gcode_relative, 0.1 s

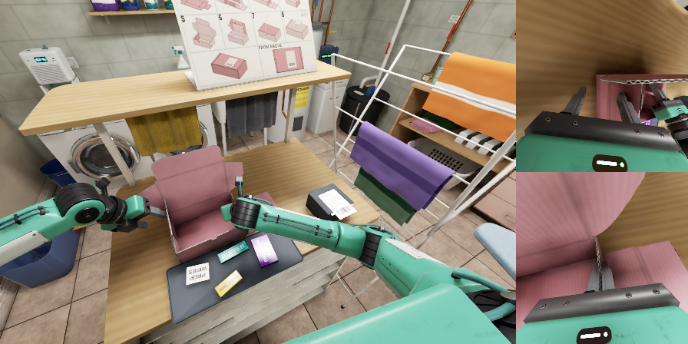R 609 -66 38, 71 7 -70, 10 -99 1, 3. L 567 191 111, 32 -38 -87, 2 -92 40, 60. Base. Camera 135 -21 634, 71 -20 -67, -27 -96 0

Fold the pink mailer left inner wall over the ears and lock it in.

T1 G91 G1 X-0.7 Y-0.3 Z0.5 A0.0 B0.0 C0.0 S0.0
T2 G91 G1 X-0.7 Y0.0 Z0.5 A0.0 B0.0 C0.0 S59.9
M100 (base) 0.1 -0.1 0.1
